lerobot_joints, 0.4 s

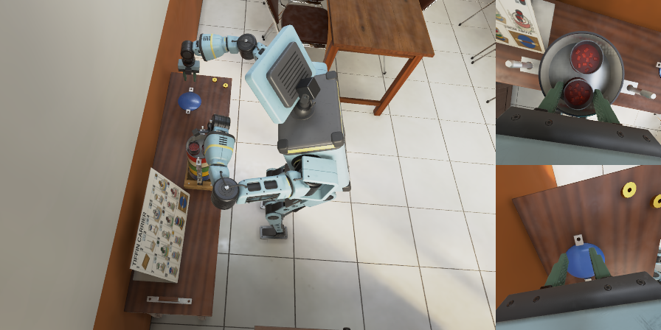R joints 113 42 -111 46 105 -74 -89, 618 -472 104, 0 0 -100, -100 -2 0, 40. L joints 119 22 -91 109 80 -89 -92, 471 41 232, 26 0 -97, 0 -100 0, 56. Torso joints 432. Base. Camera 383 841 1586, -7 -47 -88, -99 -4 10
{"right_j1.pos": 112.6, "right_j2.pos": 42.4, "right_j3.pos": -110.7, "right_j4.pos": 46.5, "right_j5.pos": 104.9, "right_j6.pos": -74.2, "right_j7.pos": -89.0, "right_grip.pos": 36, "left_j1.pos": 118.8, "left_j2.pos": 21.6, "left_j3.pos": -90.7, "left_j4.pos": 109.5, "left_j5.pos": 79.5, "left_j6.pos": -89.1, "left_j7.pos": -91.8, "left_grip.pos": 51, "t1.pos": 431.9, "forward.pos": 0.0, "left.pos": 0.0, "turn_left.pos": 0.0}

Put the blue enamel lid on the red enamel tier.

{"right_j1.pos": 112.0, "right_j2.pos": 42.1, "right_j3.pos": -110.5, "right_j4.pos": 45.9, "right_j5.pos": 104.8, "right_j6.pos": -73.8, "right_j7.pos": -89.3, "right_grip.pos": 36, "left_j1.pos": 119.3, "left_j2.pos": 21.6, "left_j3.pos": -90.2, "left_j4.pos": 109.3, "left_j5.pos": 80.2, "left_j6.pos": -89.6, "left_j7.pos": -92.0, "left_grip.pos": 59, "t1.pos": 431.9, "forward.pos": 0.0, "left.pos": 0.1, "turn_left.pos": 0.0}
